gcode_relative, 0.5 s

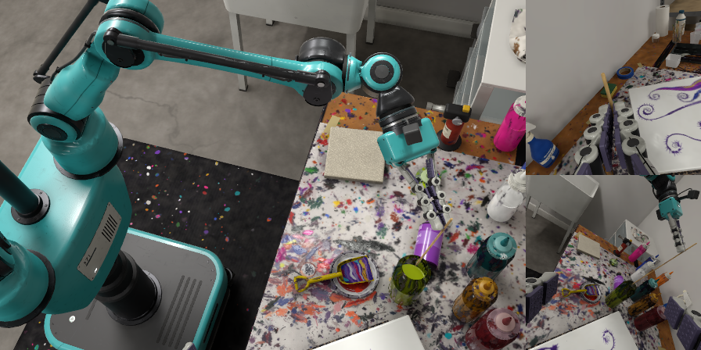R 563 -213 423, 23 90 -38, 91 -6 41, 116. L 828 100 425, 58 -70 -42, -77 -63 0, 3. Camera 733 -314 1289, -21 42 -88, 95 31 -8

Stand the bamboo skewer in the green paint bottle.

T2 G91 G1 X0.2 Y0.2 Z-88.3 A0.0 B0.0 C0.0 S0.0
